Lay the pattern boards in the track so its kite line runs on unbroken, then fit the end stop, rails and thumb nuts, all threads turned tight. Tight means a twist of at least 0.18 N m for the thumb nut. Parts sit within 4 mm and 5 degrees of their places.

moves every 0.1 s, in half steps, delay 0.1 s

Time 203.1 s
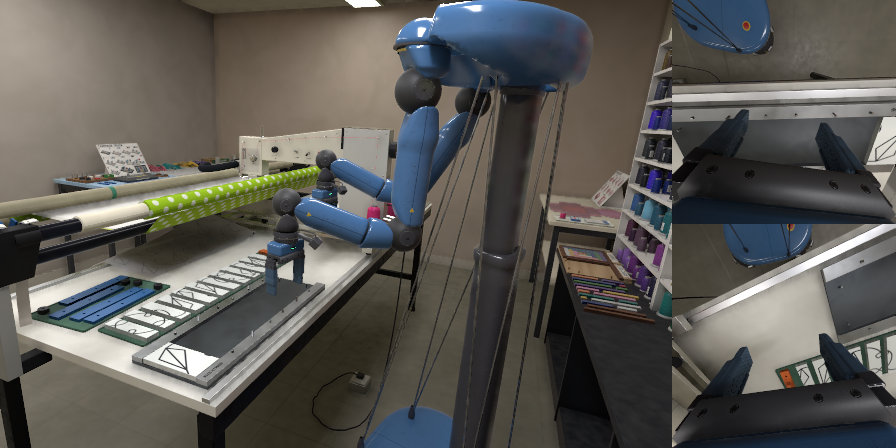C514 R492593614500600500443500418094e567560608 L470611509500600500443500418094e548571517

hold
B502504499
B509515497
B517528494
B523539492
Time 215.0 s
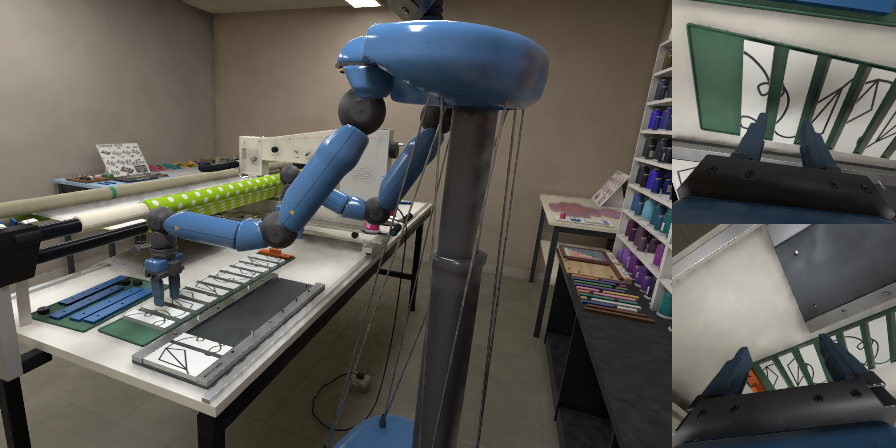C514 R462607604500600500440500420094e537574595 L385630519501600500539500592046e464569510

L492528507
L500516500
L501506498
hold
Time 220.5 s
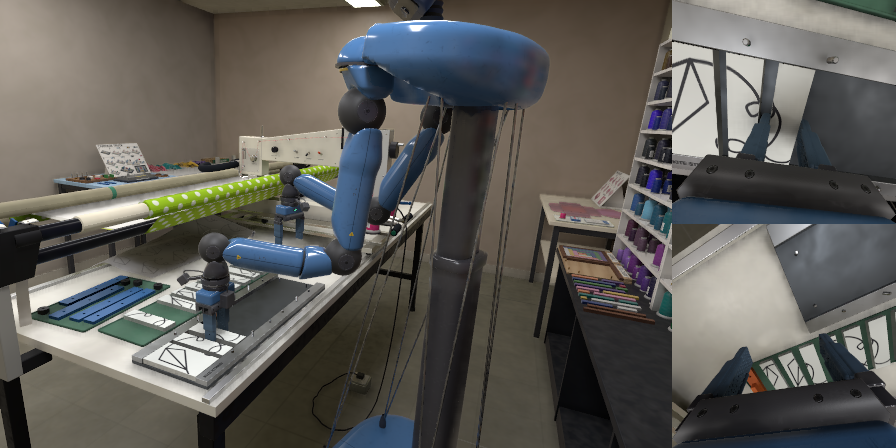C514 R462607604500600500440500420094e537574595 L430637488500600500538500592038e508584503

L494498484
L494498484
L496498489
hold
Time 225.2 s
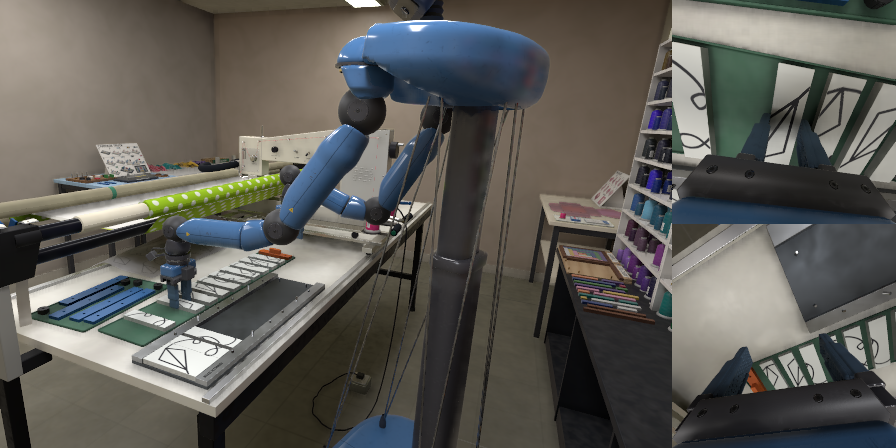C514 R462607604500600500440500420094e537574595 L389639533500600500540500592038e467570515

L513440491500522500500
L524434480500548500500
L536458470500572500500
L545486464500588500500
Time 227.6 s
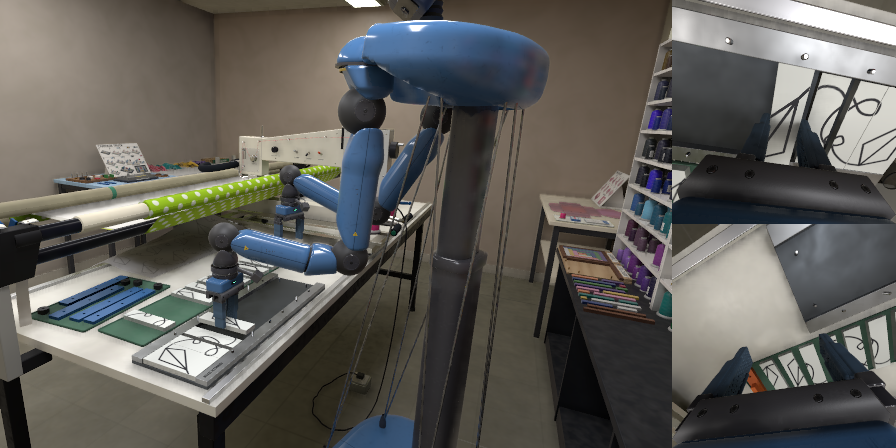C514 R462607604500600500439500420094e537574595 L434632497500600499462500408038e512584504

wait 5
L500498500
hold
L500498500
hold
hold
L500502500
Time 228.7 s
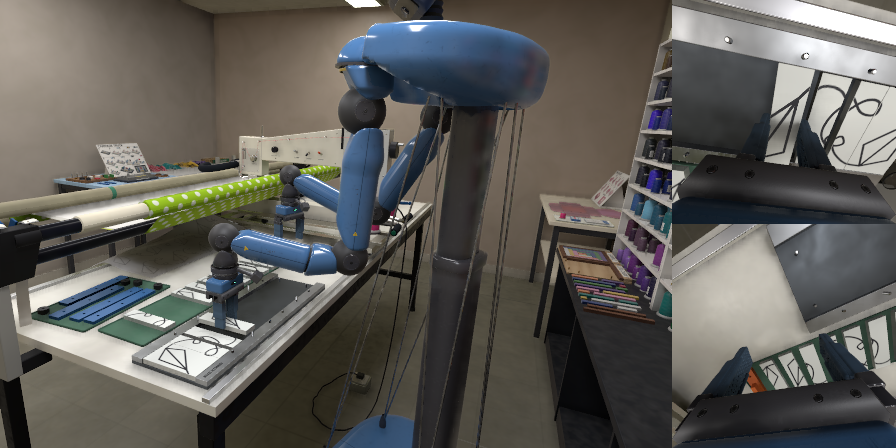C514 R462607604500600500440500420094e537574595 L434633497500600499462500407038e512584504

L500504500500502500500
L500508500
L500512500
L500518500
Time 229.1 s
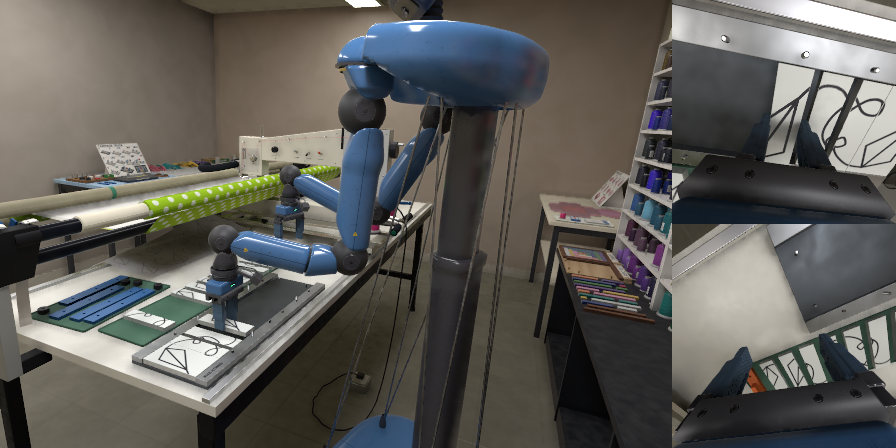C514 R462607604500600500440500420094e537574595 L433634497500600499461500408038e512584504

L499516497
L498508490
L496500485
L494498484
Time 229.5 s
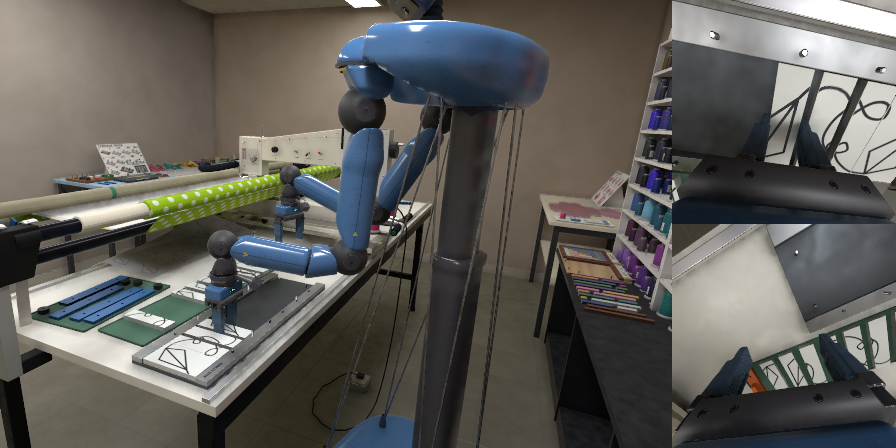C514 R462607604500600500440500420094e537574595 L433637495500600500461500408038e512584504

L494498489
hold
L501500498
hold
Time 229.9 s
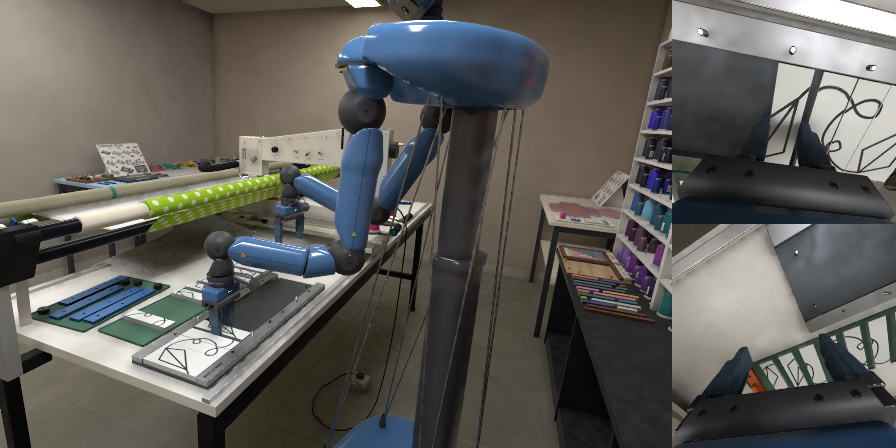C514 R462607604500600500440500420094e537574595 L432637493500600499461500408038e511584504

hold
hold
L500500500500500500510
L500500500500500500504
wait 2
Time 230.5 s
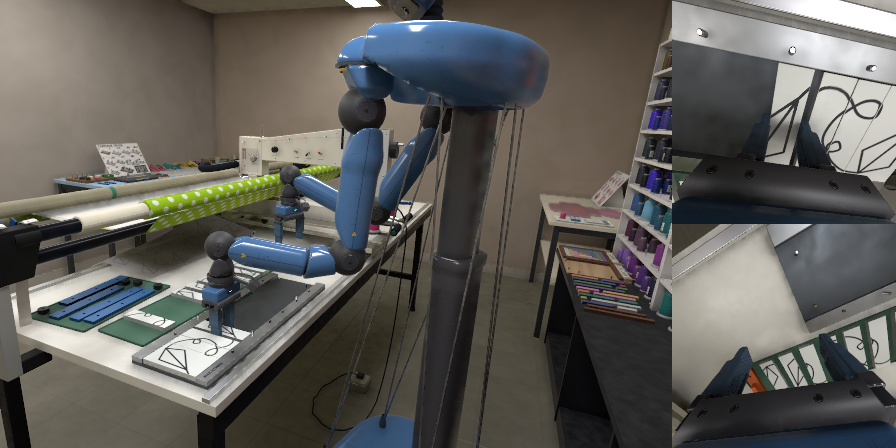C514 R462607604500600500439500420094e537574595 L432637493500600500461500408044e511584504

L499496497
L499478497
L496460505500500500504
L475454535
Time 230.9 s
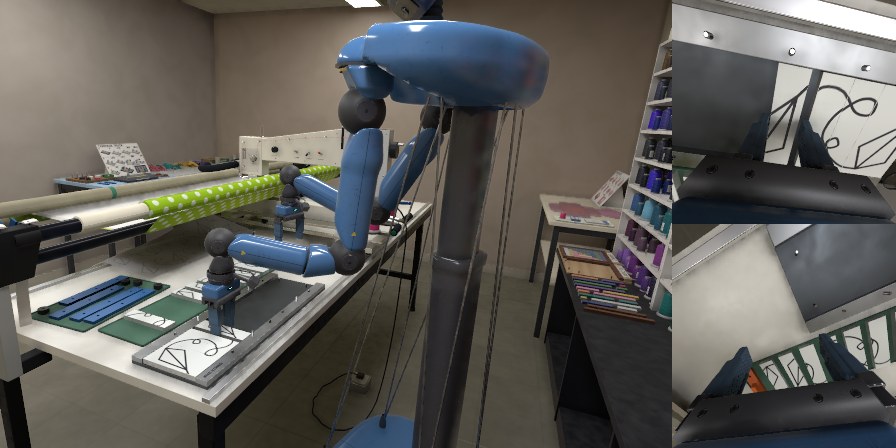C514 R462607604500600500440500420094e537574595 L432634493500600499461500408042e511584504

L453458568
L436474590
L430492600
L426500602502502501500
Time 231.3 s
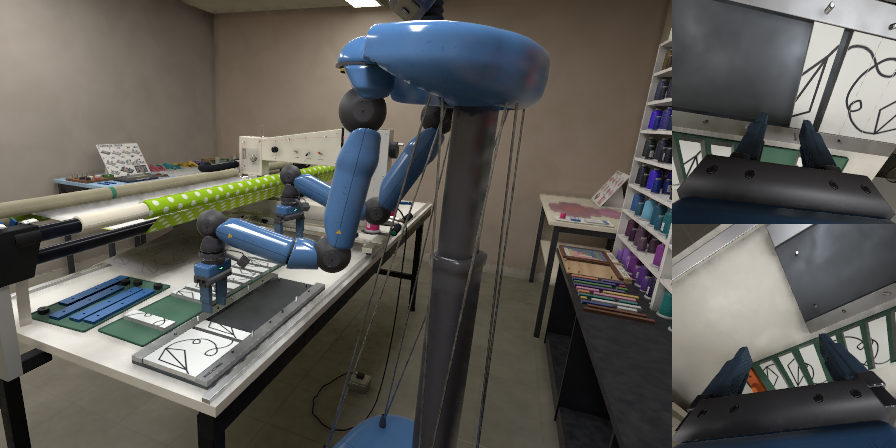C514 R462607604500600500439500420094e537574595 L421626509500600499461499408046e501583505

L426500602
L428500603
L429500601
L436508591
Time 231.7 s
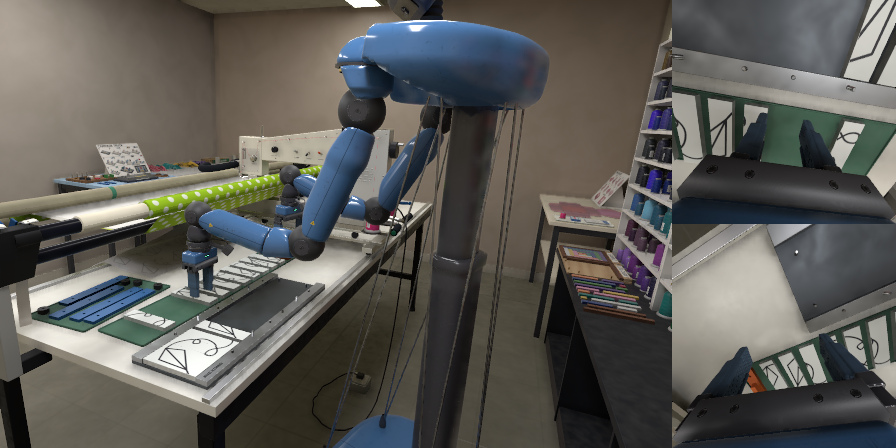C514 R462607604500600500440500420094e537574595 L403627535500600499461499408046e480577514

L448518575
L467528547
L484530521
L495524506
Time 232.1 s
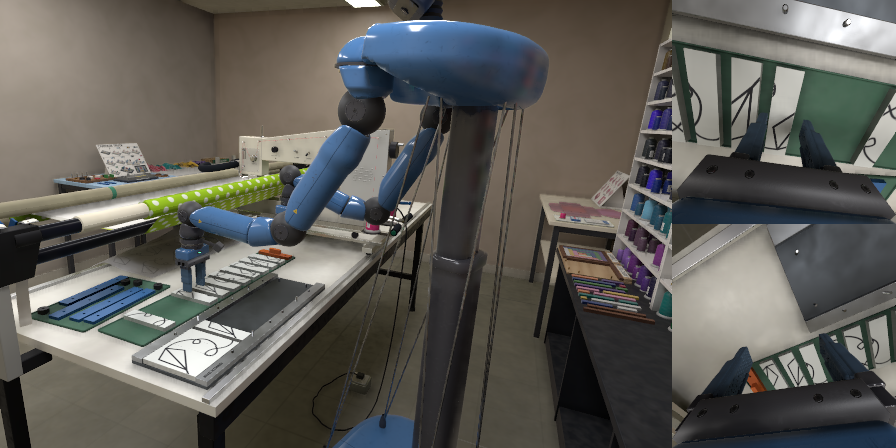C514 R461607604500600500440500420094e537574595 L395632547500600499461500408046e470571520

L500512500
L501504498
hold
hold
L500510500
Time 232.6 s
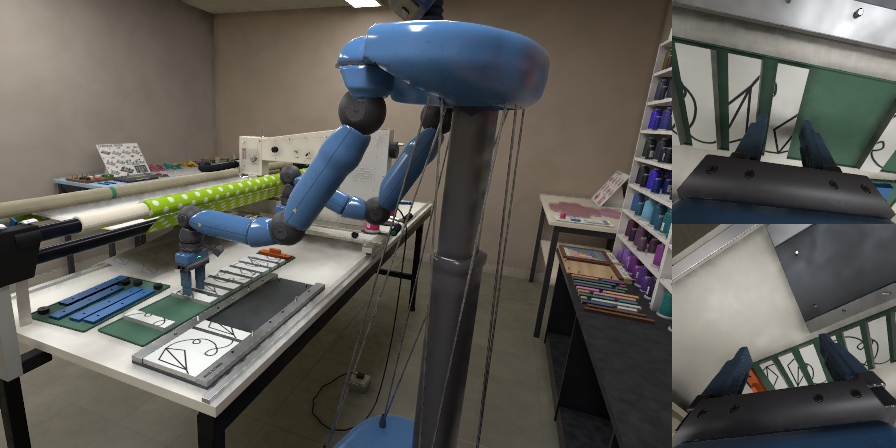C514 R462607604500600500440500420094e537574595 L395634547500600500461500408046e470571520

L502520501
L502522501
L502516501
L500508500
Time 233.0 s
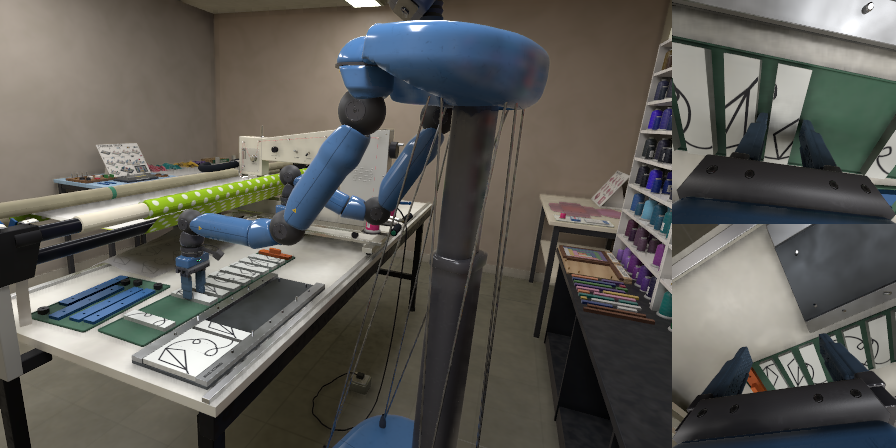C514 R462607604500600500439500420094e537574595 L395637547500600500461500408046e470571520

L500502500
hold
L500500500500500500485
hold
hold
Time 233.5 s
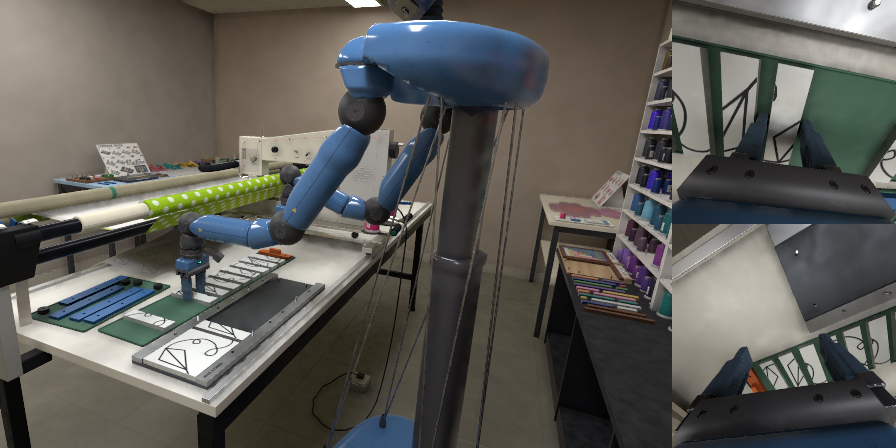C514 R462607604500600500440500420094e537574595 L395639547500600500461500408046e470571520

hold
hold
hold
L501480498500500500492
L504458495
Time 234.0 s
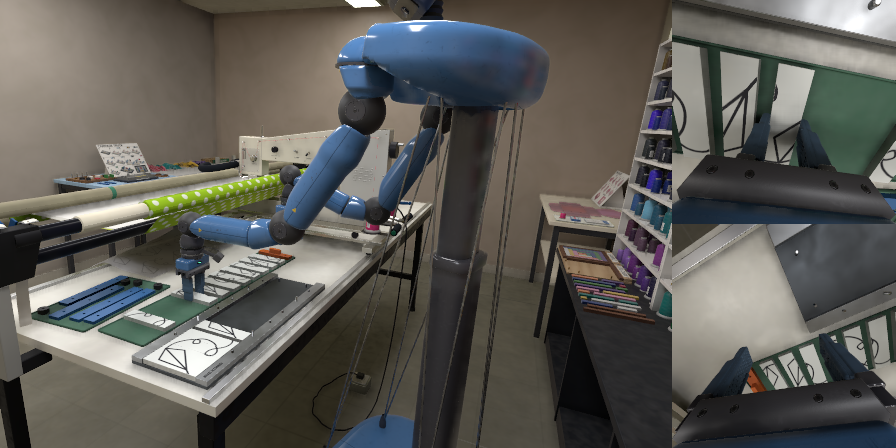C514 R462607604500600500440500420094e537574595 L395639547500600500461500408038e470571520

L520440481
L542436462
L565460440
L583488422
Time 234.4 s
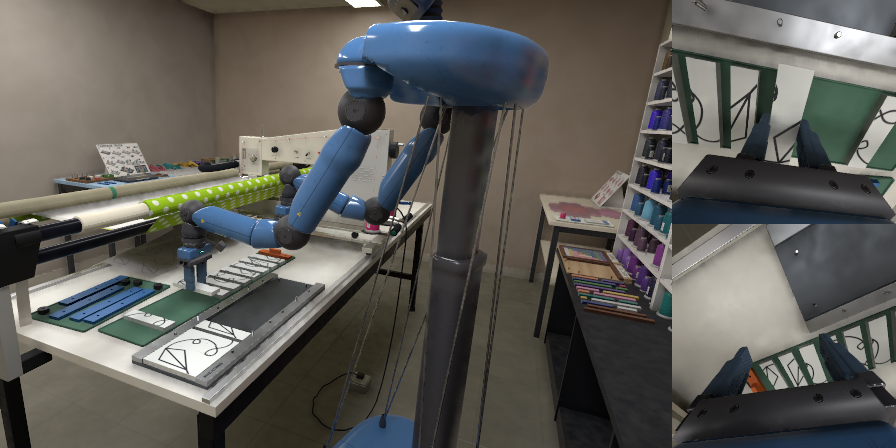C514 R461607604500600500440500420094e537574595 L401626541499600500461500408038e480577515

L591502414
L591504412500498500500
L591504412
L588504415
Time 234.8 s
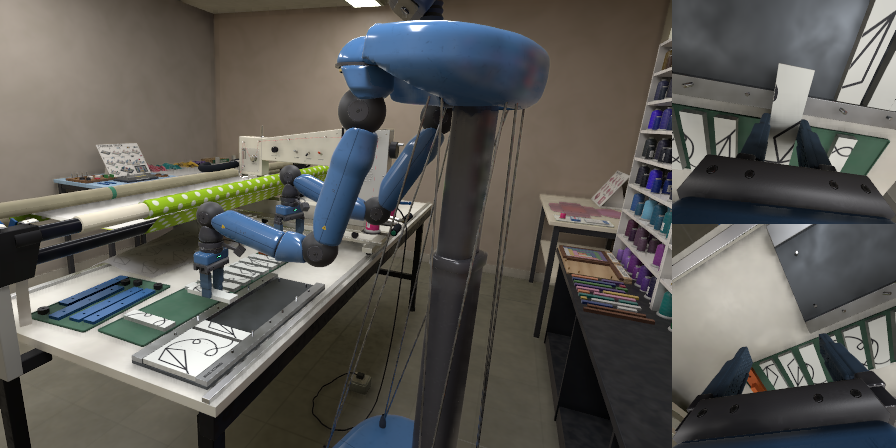C514 R462607604500600500440500420094e537574595 L418626524499600501461500408038e496582508

L578510426
L563516441
L539524463
L517528483
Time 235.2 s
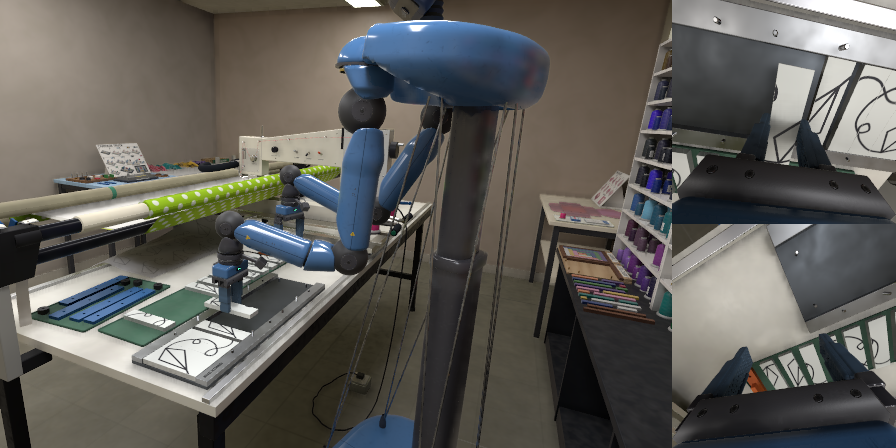C514 R462607604500600500439500420094e537574595 L436629507499600501461500408038e516584504

L504520495
L500510500
L500504500
hold
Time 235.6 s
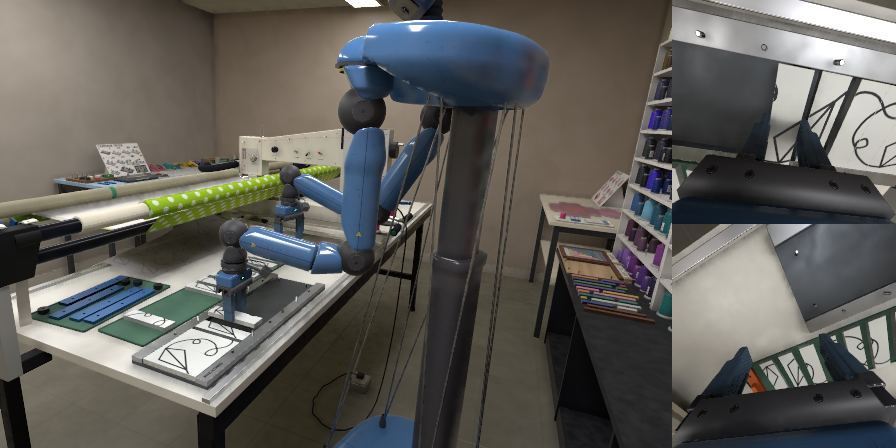C514 R461607604500600500439500420094e537574595 L437632506500600500461500408038e517584504

hold
hold
L502500501
L502504501500498500500
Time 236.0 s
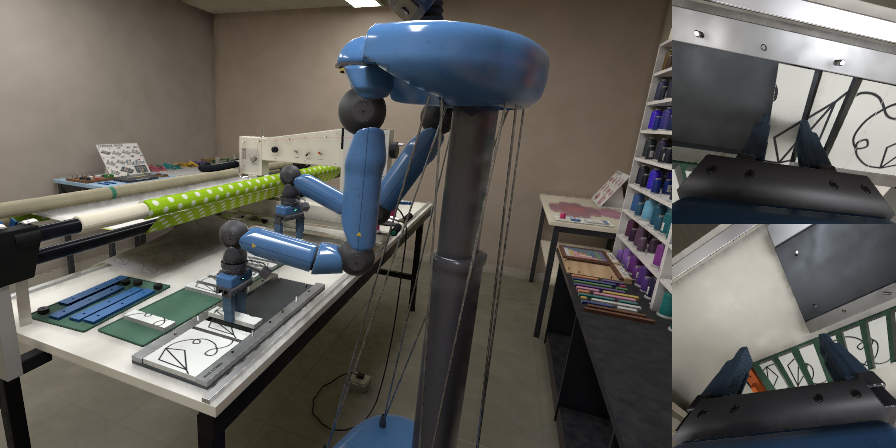C514 R462607604500600500440500420094e537574595 L437633506499600500461500408038e517584504

L502506501
L503510499
L501516498
L499518497
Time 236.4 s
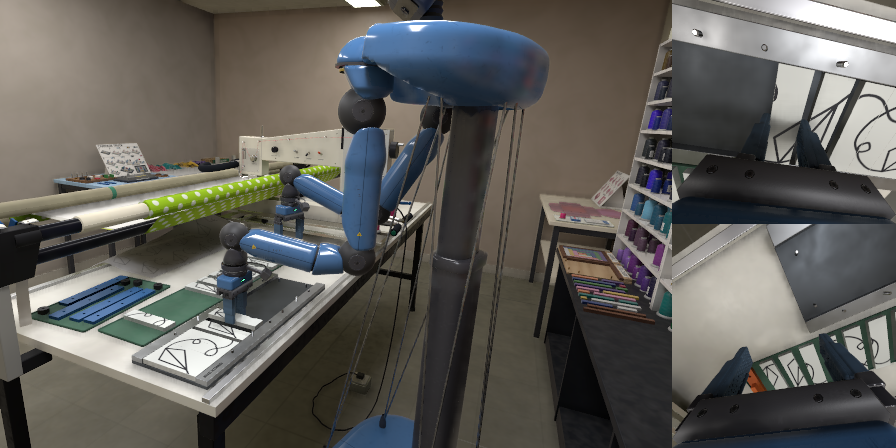C514 R462607604500600500440500420094e537574595 L437634506500600500462500407038e517584504

L498512495
L495502487
L494498484
L494500484
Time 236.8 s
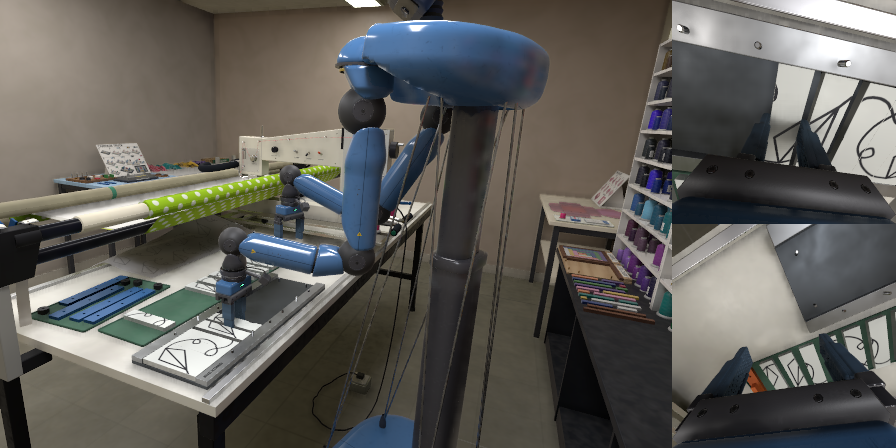C514 R462607604500600500439500420094e537574595 L437637504500600500462500407038e517584504

hold
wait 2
L500500500500500500510
L500500500500500500504
L500490500
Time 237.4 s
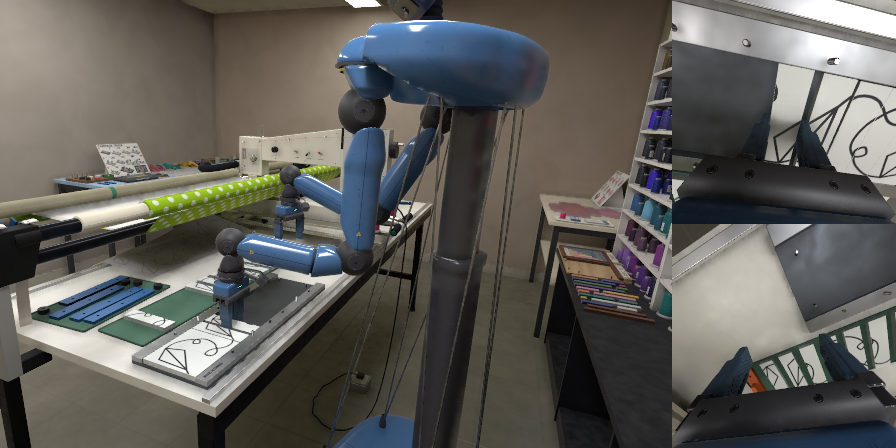C514 R462607604500600500440500420094e537574595 L436637502500600500462500407038e516584504

L500472500
L480456500
L446452502500500500504
L414462504
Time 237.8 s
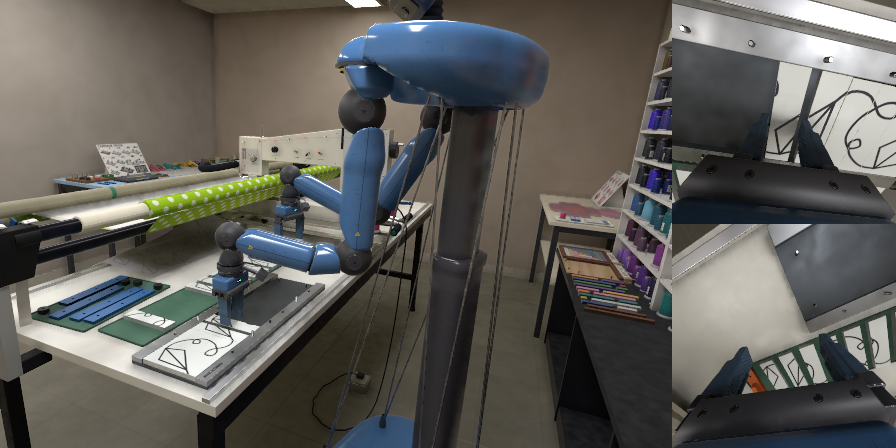C514 R462607604500600500440500420094e537574595 L434632502500600500462500407042e514584504

L393484508
L383496510
L383498510500502500500
L384498508
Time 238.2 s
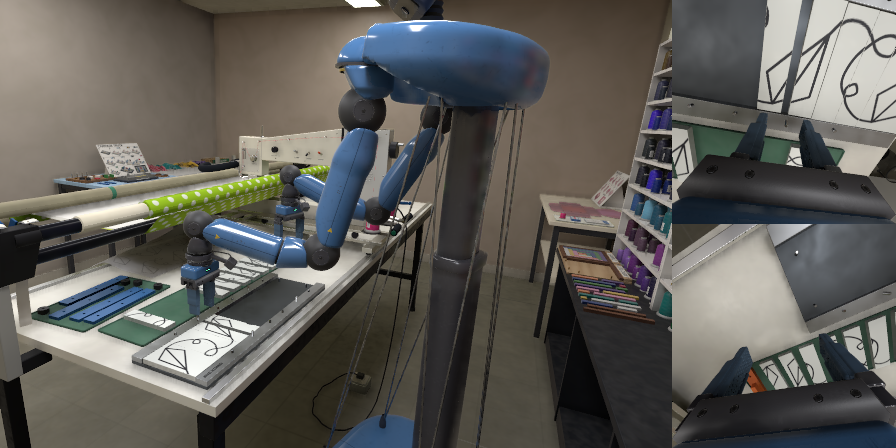C514 R462607604500600500440500420094e537574595 L412627504500600500462501407046e491581504

L384498508
L393504508499500502500
L412516505
L438526504
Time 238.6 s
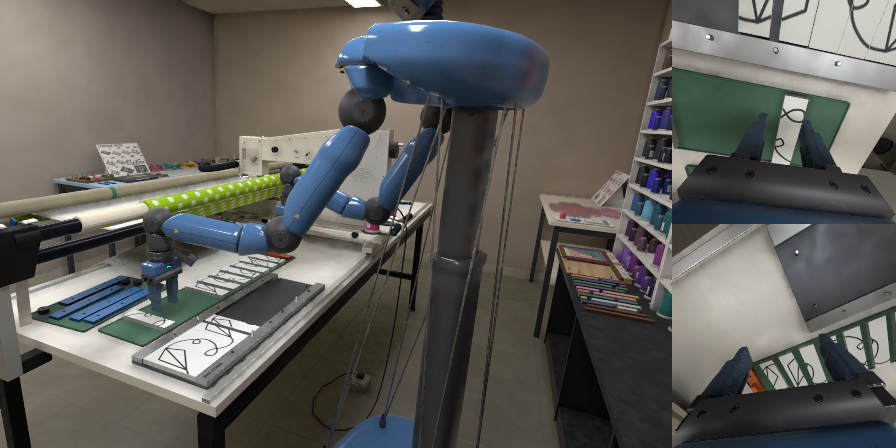C514 R462607604500600500440500420094e537574595 L387627506501600500461500408046e466571505

L470530504
L491526500
L500516500
L500506500
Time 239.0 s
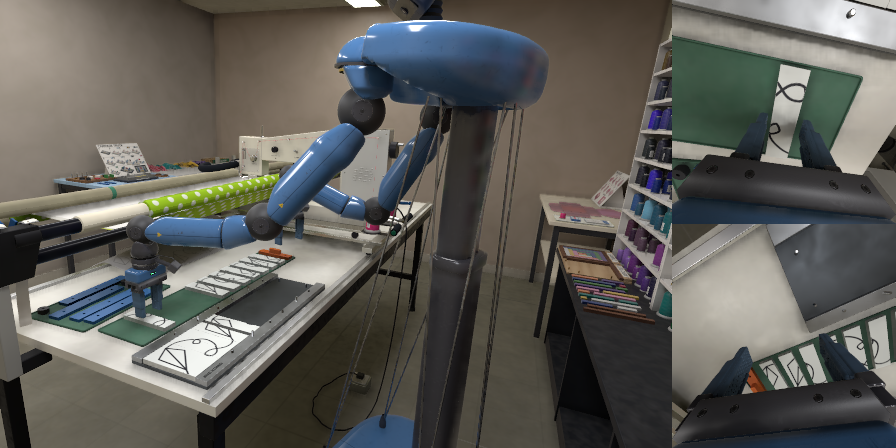C514 R461607604500600500440500420094e537574595 L378633507501600500461500408046e457564505

hold
hold
hold
L500508500500502500500
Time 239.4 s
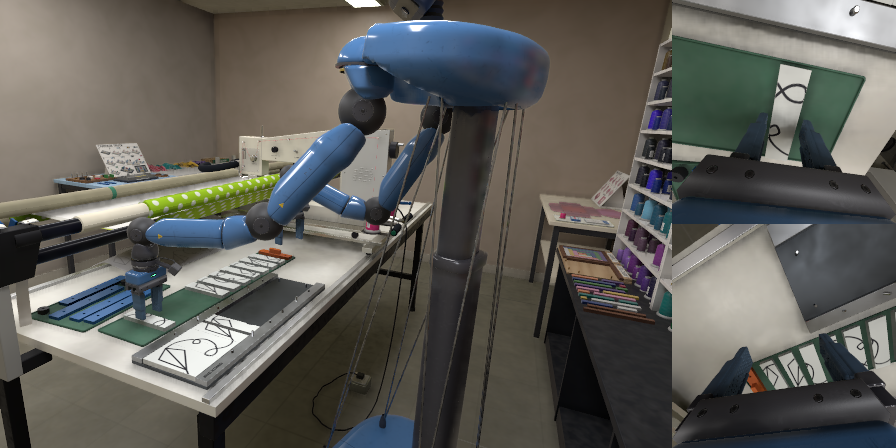C514 R462607604500600500439500420094e537574595 L378634507500600500461500408046e457564505

L500518500
L500520500
L500516500
L500510500
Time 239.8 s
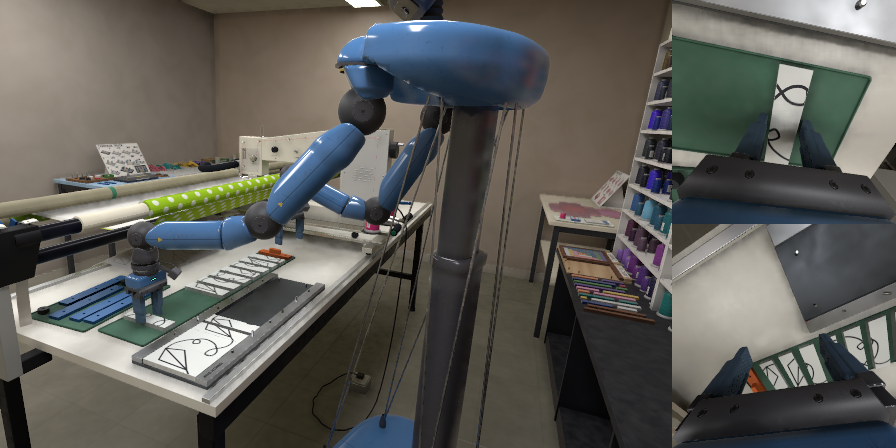C514 R462607604500600500440500420094e537574595 L378637507500600500461500408046e457563505

hold
hold
L500498500500500500485
hold
L500500500
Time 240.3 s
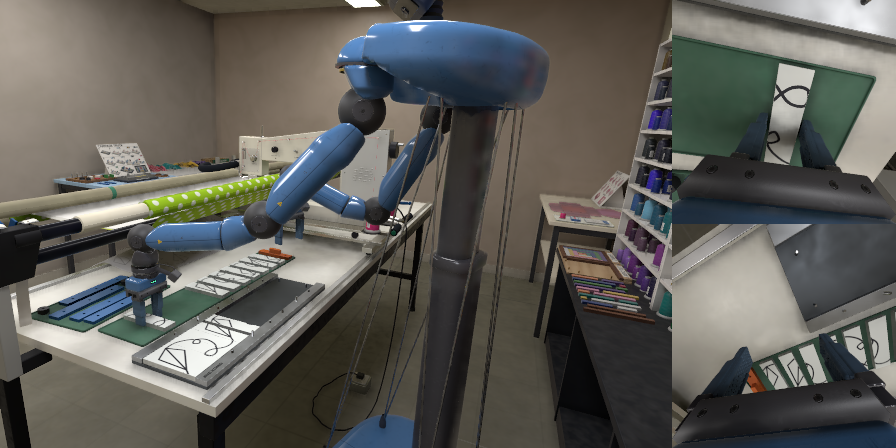C514 R462607604500600500440500420094e537574595 L378639507500600500461500408046e456563505

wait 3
L500502500500500500492
hold
hold
L502480501
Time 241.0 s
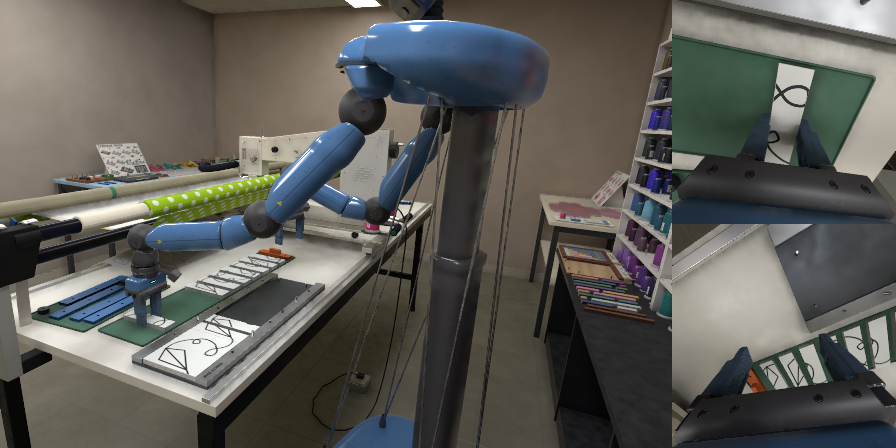C514 R462607604500600500440500420094e537574595 L378638507500600500461500408038e456563505

L506458501
L530440503
L563436507
L598458512
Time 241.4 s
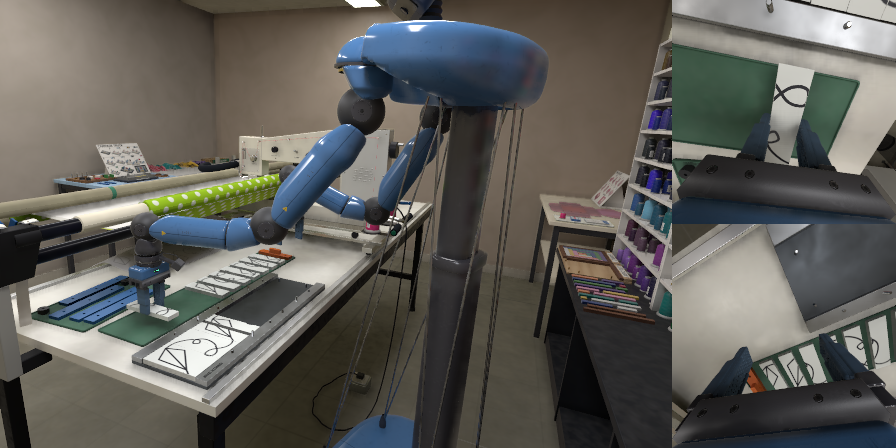C514 R461607604500600500439500420094e537574595 L382629507500600500461500408038e461567505

L620488516
L631502517
L631504517501498498500
L628504518
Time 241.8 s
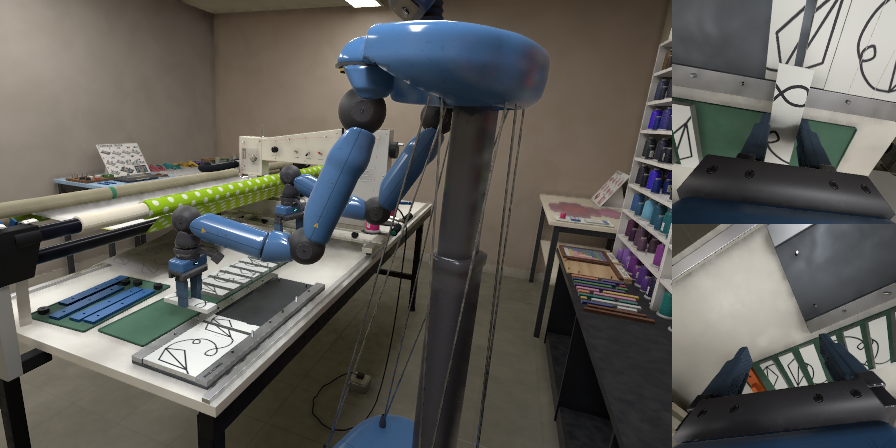C514 R462607604500600500439500420094e537574595 L409626511499600500461500408038e484579506

L627504517
L616508516
L598514512
L561524506
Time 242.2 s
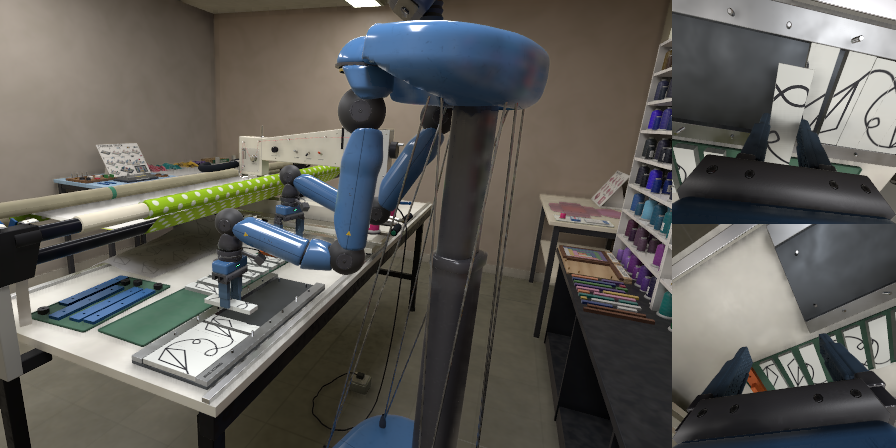C514 R462607604500600500440500420094e537574595 L437627514500600500461500408038e515584504

L527530504
L508524502
L500512500
L500504500
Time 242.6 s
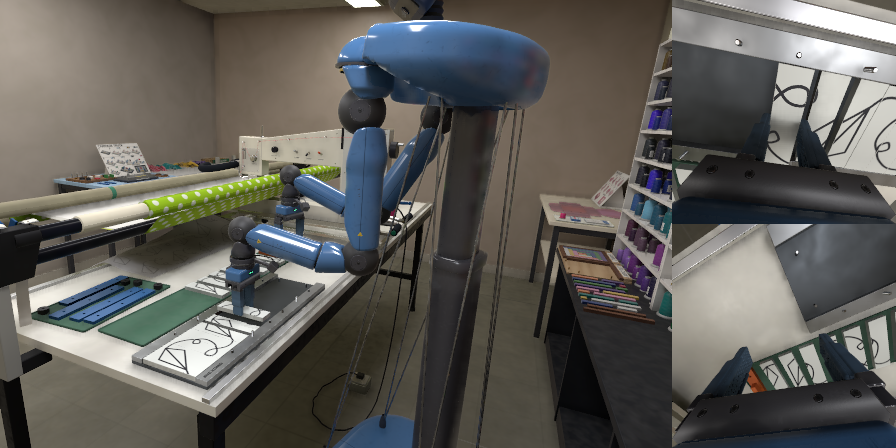C514 R462607604500600500440500420094e537574595 L441632515500600500461500408038e519584504

hold
hold
hold
L500500500
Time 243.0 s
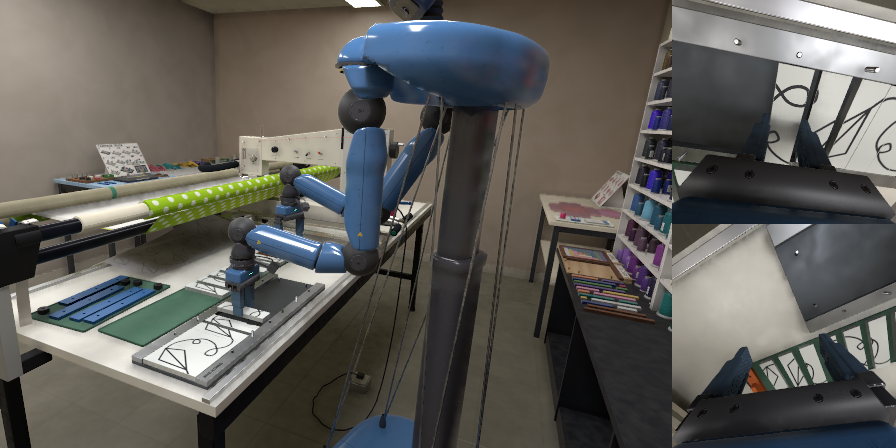C514 R462607604500600500440500420094e537574595 L441633515500600500461500408038e519584504

L500504500500498500500
L502508501
L502510501
L502514501
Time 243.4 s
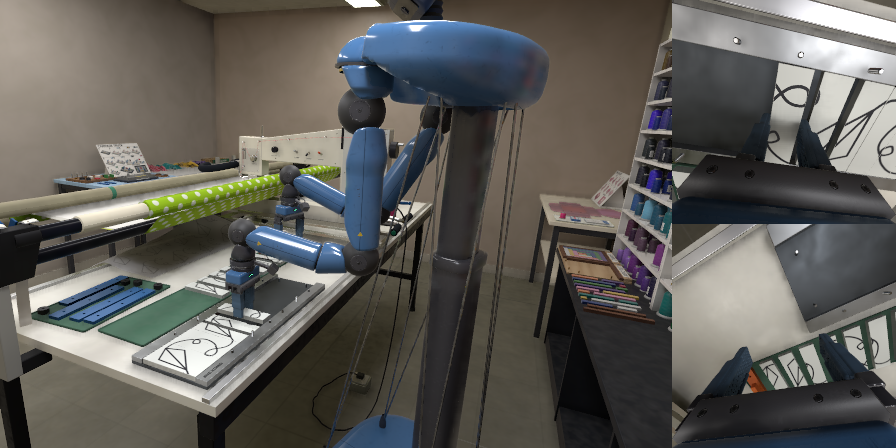C514 R462607604500600500440500420094e537574595 L441634515500600500462500407038e520584504

L501516498
L497510492
L495502487
L493498486
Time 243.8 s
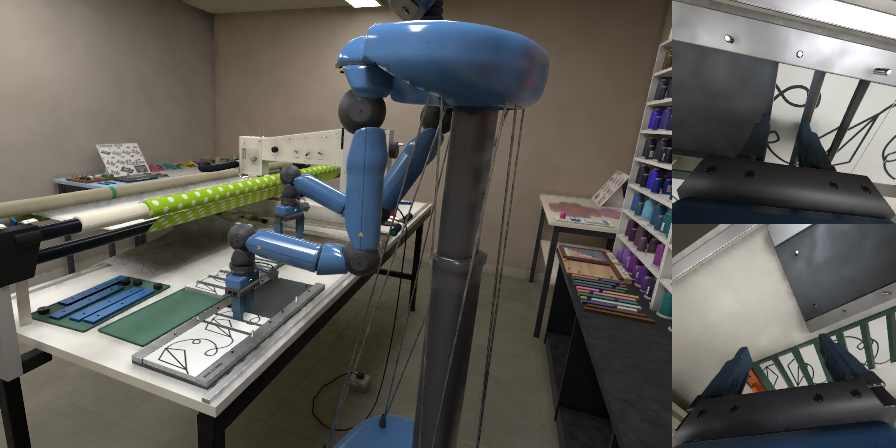C514 R462607604500600500440500420094e537574595 L441637514500600500462500407038e520584504

L493500486
hold
L500500496
hold
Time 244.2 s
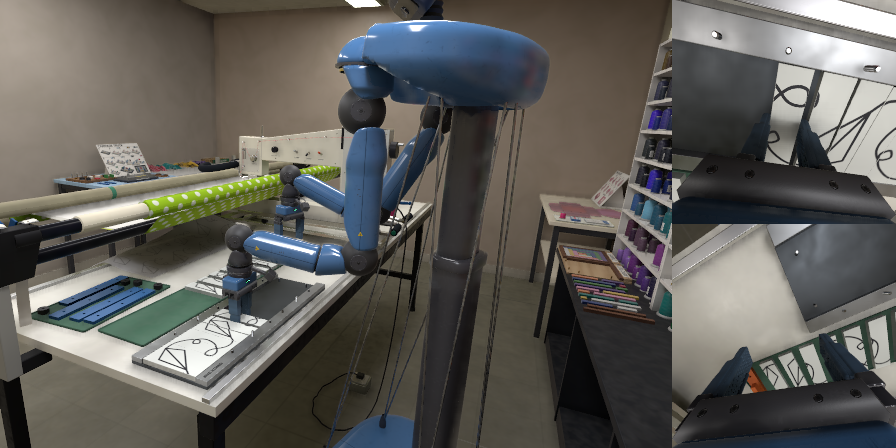C514 R462607604500600500439500420094e537574595 L440637511500600500462500407038e519584504

hold
L500500500500500500510
L500500500500500500504
hold
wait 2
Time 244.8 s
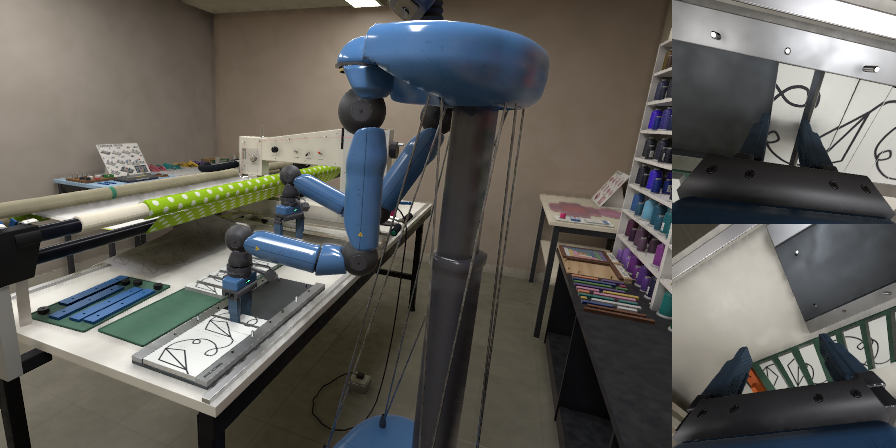C514 R462607604500600500439500420094e537574595 L440637511500600500462500407044e519584504

L500500500
L500496500
L500476500
L496456509500500500503
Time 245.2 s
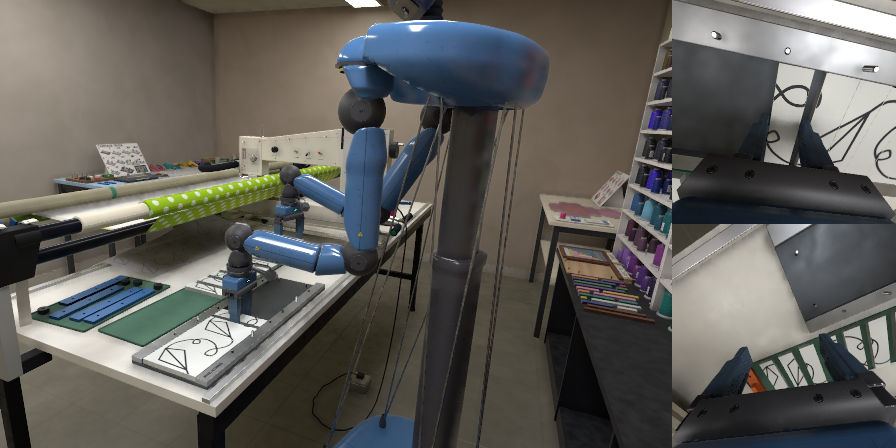C514 R462607604500600500440500420094e537574595 L440635511500600500462500407042e519584504

L478454543
L457462579500502500500
L443478604
L436492614
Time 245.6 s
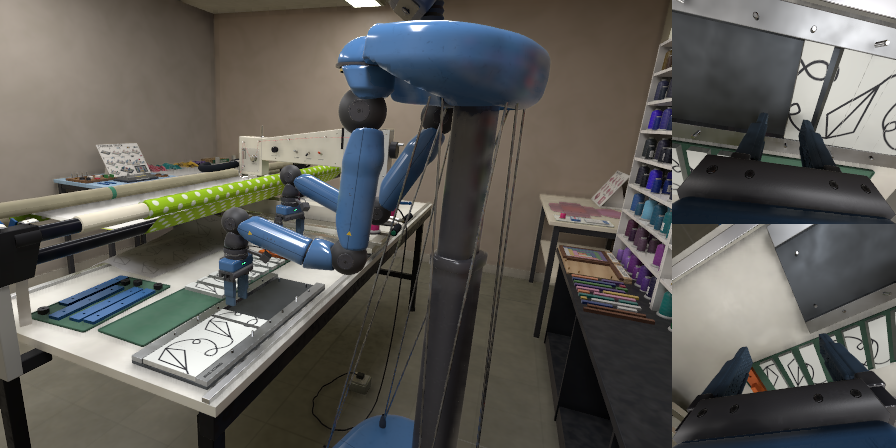C514 R462607604500600500439500420094e537574595 L433627523500600500461500408045e512584505

L436500618
L436500618
L437498616
L439500613502502501500
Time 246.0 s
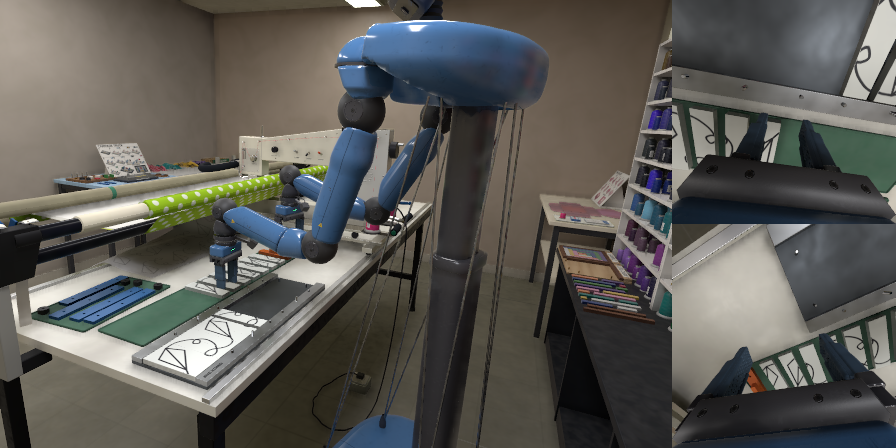C514 R461607604500600500440500420094e537574595 L419627549501600499461500408045e493581514

L442506605
L450516589
L468526560
L485532528
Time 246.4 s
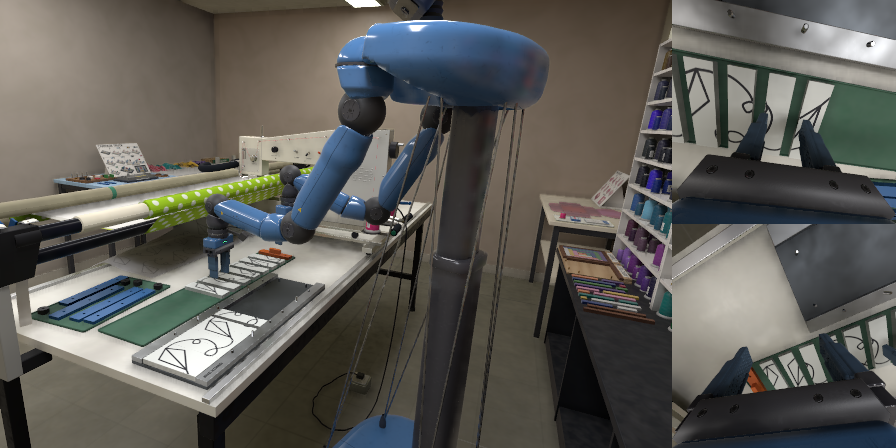C514 R462607604500600500439500420094e537574595 L408629571501600500461500408045e477573528

L494526508
L498514499
L501506498
hold
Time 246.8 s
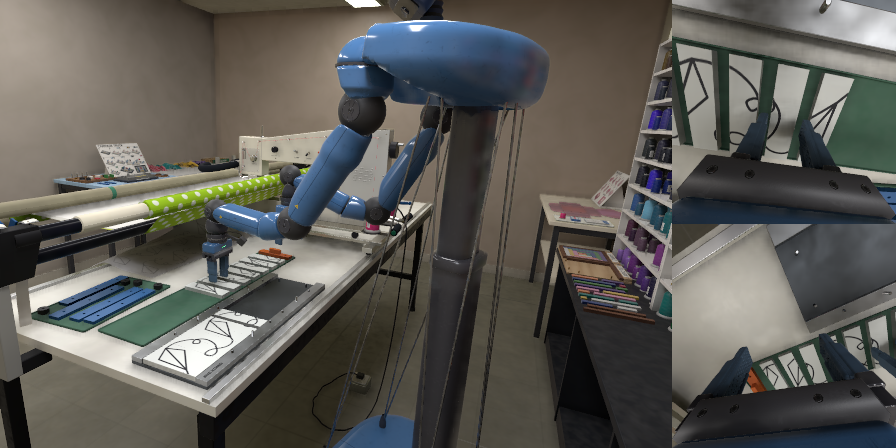C514 R462607604500600500440500420094e537574595 L407634573500600500461500408045e474570530

hold
hold
L499508502499500502500
L499518502
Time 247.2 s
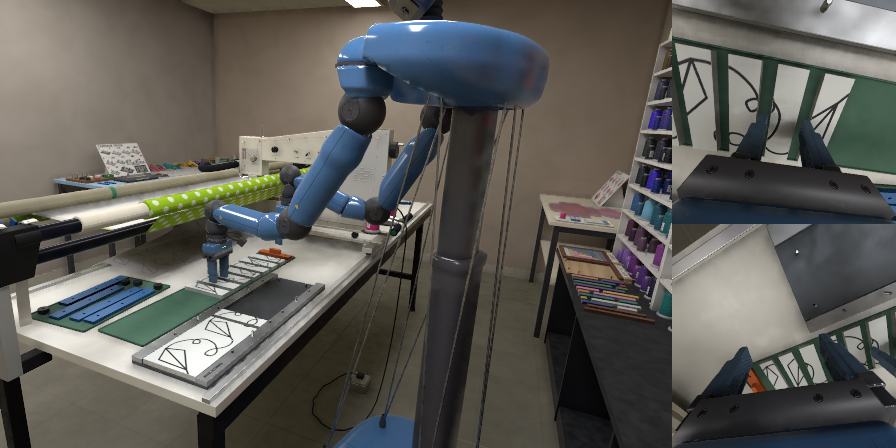C514 R462607604500600500439500420094e537574595 L406635574500600500461500408045e474571530

L502520501
L500516500
L500510500
hold
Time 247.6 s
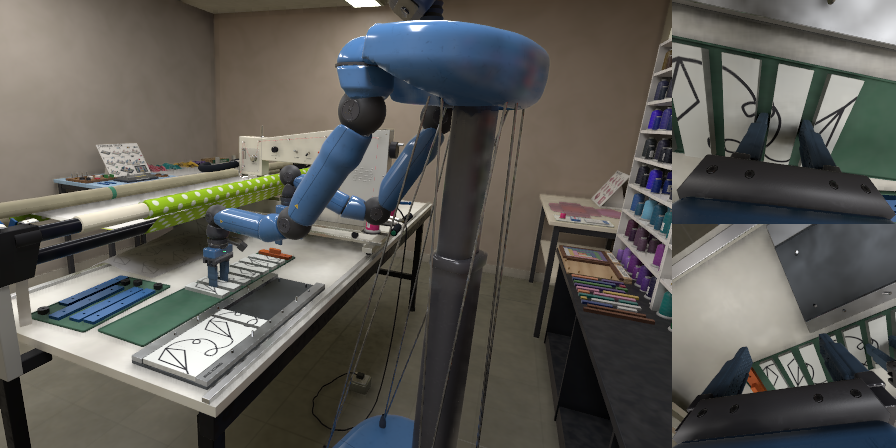C514 R462607604500600500440500420094e537574595 L407638574500600500461500408045e474570531

hold
L500498500500500500486
hold
L500500500
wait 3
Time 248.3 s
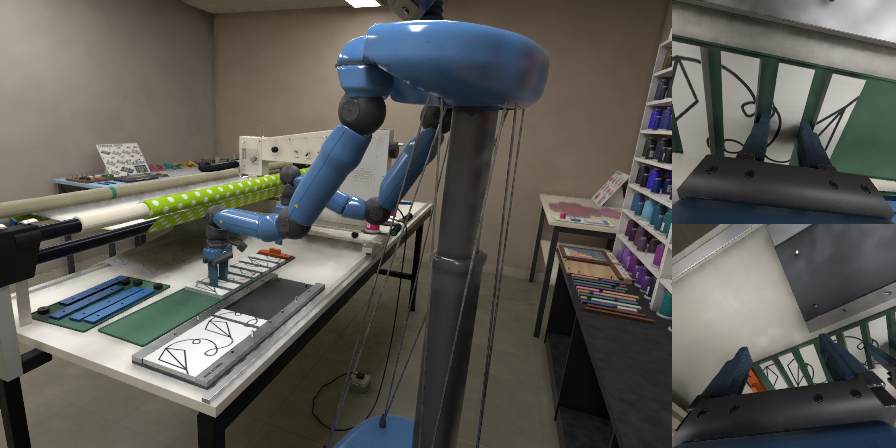C514 R462607604500600500439500420094e537574595 L406639574499600500461500408038e474570531

hold
L501500498500500500492
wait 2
R518502513504506502500 L502480501
R538504531506512505500 L503458495500496500500
R569506552510522507500 L506438472500480500500
R591506569514530509500 L514434442500462500500
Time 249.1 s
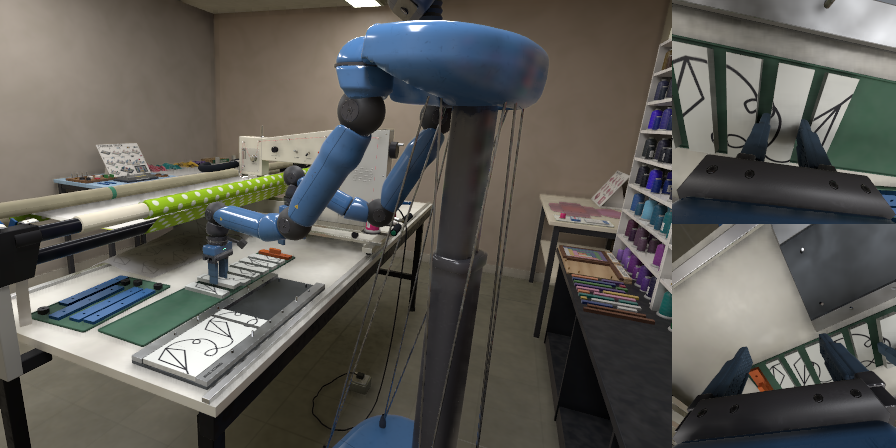C514 R465608607498600502436501423094e541576596 L406634573499600500462500408038e474571530

R604504575515532509500 L520458410500442500500
R608502572514534509500 L523486385500424500500
R608498566513534506500 L523500374499418497500
R609494564512534503500 L524502372499418497500
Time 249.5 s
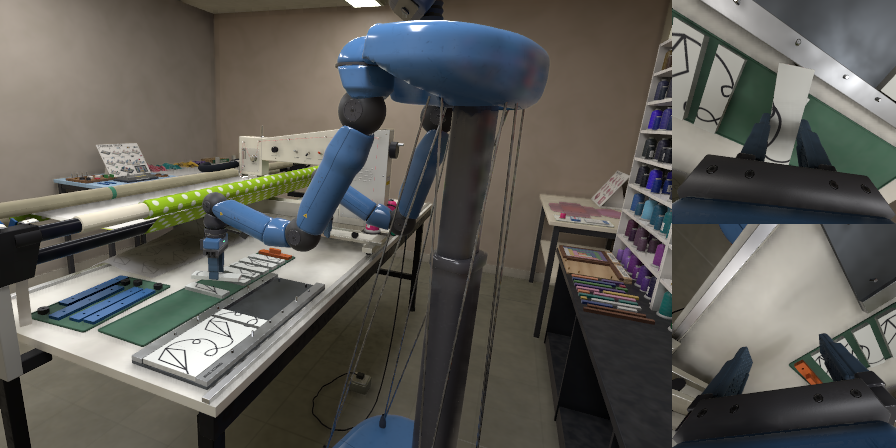C514 R487609623493599513419502441094e562583595 L410625555499600500503500400038e482577520

R610490562510534502500 L523502374498416499500
R613486561509534504500 L523502374498416499500
R614480558509534504500 L524500377500418500500
R613474555509534504500 L524500377499418502500
